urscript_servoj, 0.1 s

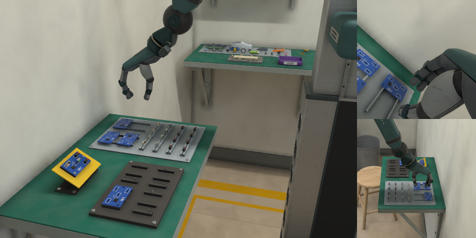R joints 91 52 103 -12 -1, 60 -589 100, -1 0 -100, -1 -100 0, 36, tips 15 21 125, 21 72 126, 4 73 125. Torso joints 755. Base. Camera 892 -244 427, -88 -24 -41, -26 96 0
servoj([1.5920, 0.9108, 1.7916, -0.2064, -0.0122])
rq_move(159)
set_thumb([0.015, 0.021, 0.125])
set_index([0.021, 0.072, 0.126])
set_middle([0.004, 0.073, 0.125])
set_torso([0.755])
set_base([0.000, 0.000, 0.0000])

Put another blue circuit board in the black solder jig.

servoj([1.5909, 0.9110, 1.7916, -0.2066, -0.0124])
rq_move(158)
set_index([0.021, 0.071, 0.125])
set_middle([0.004, 0.072, 0.126])
set_base([-0.012, 0.000, 0.0002])
